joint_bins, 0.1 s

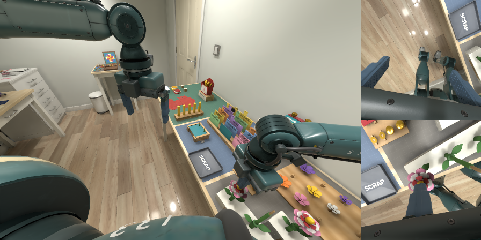R joints 99 34 -100 125 -86 82 -30, 331 -91 174, -1 -1 -100, -86 -50 1, 0. L joints -29 130 51 119 127 -85 54, 353 222 341, 0 0 -100, 0 -100 0, 110. Torso joints 430. Base. Camera 111 29 550, 74 27 -62, 34 -94 0

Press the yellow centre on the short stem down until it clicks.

127 135 127 126 127 128 120 1 128 129 128 128 128 128 128 255 128 128 128 128
